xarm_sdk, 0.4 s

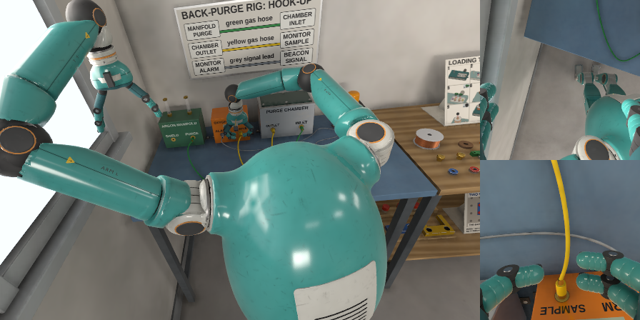R 578 -17 85, 18 -5 -98, 30 95 1, 29, tips 0 -24 129, 12 23 130, -12 23 131. L 280 339 426, 0 0 -100, 0 -100 0, 126, tips 0 75 145, 12 -74 147, -12 -74 147. Base. Camera -378 199 723, 77 -16 -62, -29 -95 -10
right.set_servo_cartesian([577.9, -17.1, 84.7, 179.5, 10.6, 162.6])
right.set_gripper_position(198)
right.move_thumb(0.0, -23.5, 129.3)
right.move_index(11.5, 23.1, 130.5)
right.move_middle(-11.5, 22.8, 130.8)
left.set_servo_cartesian([280.2, 338.9, 425.6, 179.9, 0.0, 0.0])
left.set_gripper_position(850)
left.move_thumb(0.0, 75.1, 145.4)
left.move_index(11.5, -74.1, 146.5)
left.move_middle(-11.5, -74.1, 146.5)
base.move(0.0, 0.0, 0.0)

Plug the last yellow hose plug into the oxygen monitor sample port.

right.set_servo_cartesian([510.2, 2.0, 130.5, 180.1, 10.4, 162.7])
right.set_gripper_position(197)
right.move_thumb(0.0, -24.1, 129.9)
right.move_index(11.5, 22.9, 130.7)
right.move_middle(-11.5, 23.0, 131.0)
left.set_servo_cartesian([280.0, 338.5, 425.7, 180.0, -0.1, 0.0])
base.move(0.0, -0.1, 0.0)
